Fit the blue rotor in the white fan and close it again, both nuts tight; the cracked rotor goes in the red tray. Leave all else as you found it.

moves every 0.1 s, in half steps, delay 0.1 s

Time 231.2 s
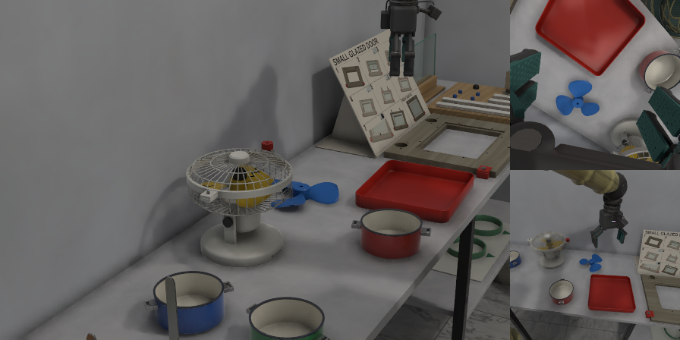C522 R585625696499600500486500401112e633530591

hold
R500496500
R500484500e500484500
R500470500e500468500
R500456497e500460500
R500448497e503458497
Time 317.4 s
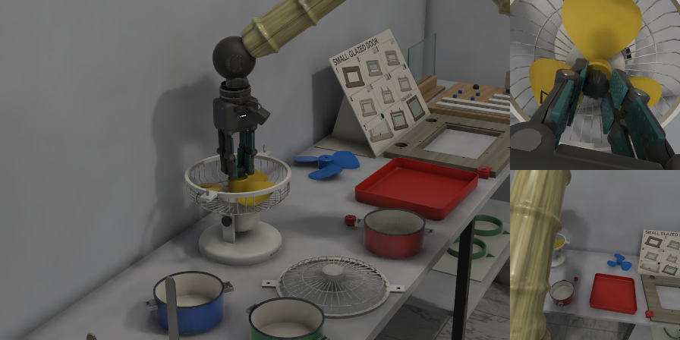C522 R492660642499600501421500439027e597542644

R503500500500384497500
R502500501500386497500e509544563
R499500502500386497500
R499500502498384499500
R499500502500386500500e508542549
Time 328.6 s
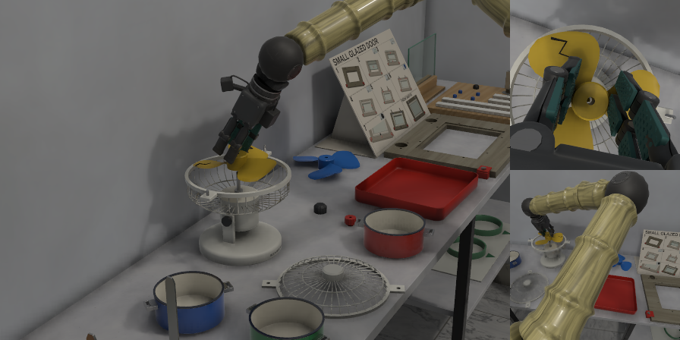C522 R490650643456586526550499587042e615567686

R503486500
R508470503500502500500
R525452514
R546444526500504500500e556484523
R569452538498506499500e573492536
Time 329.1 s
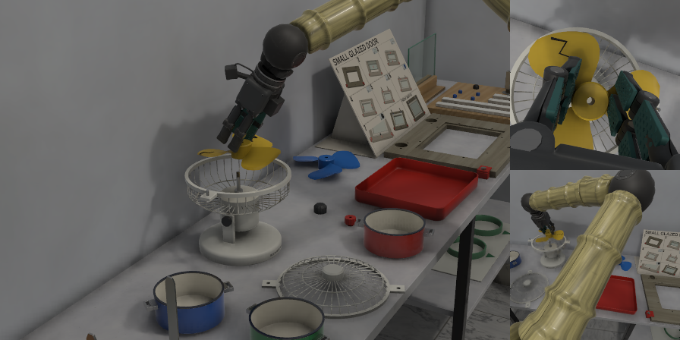C522 R494643645457586526551499586042e619565686

R582470548500508497500e582498541
R586488552501508498500e585506543
R589498551501508498500e588514543
R592504551498508499500e589520541
R591512553498510499500e589526541
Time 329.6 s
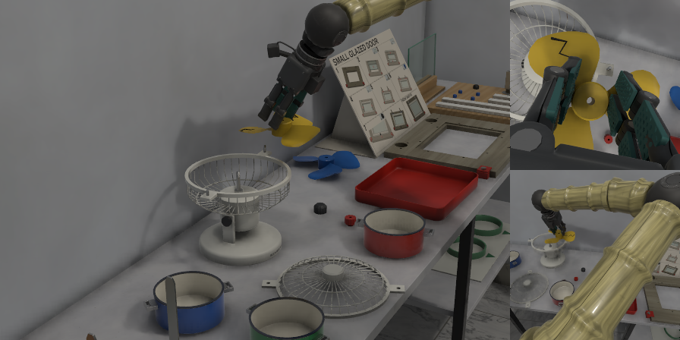C522 R520638659459586529557500582042e647567700

R589516551501510498500e586534539
R591520553501508498500
R589522551501508498500
R588526550500510497500
R586528549500510497500e590564531
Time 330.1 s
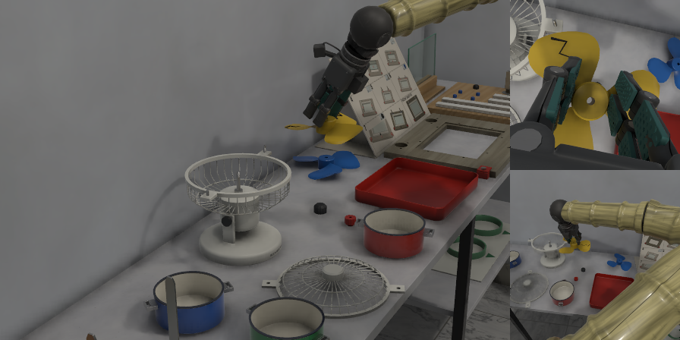C522 R542643672461586532563500578042e667575708

R584530548501508498500
R586534549501508498500
R586534549500510500500
R586536549500510500500
R583540549501508498500
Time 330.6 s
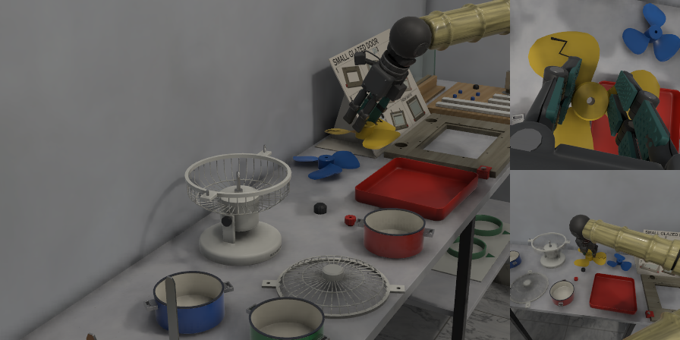C522 R565651686463587534569501573042e693596716

R582542548501508498500
R582544548501510498500
R583550547503510500500
R578552546503510500500e582640470
R571556540
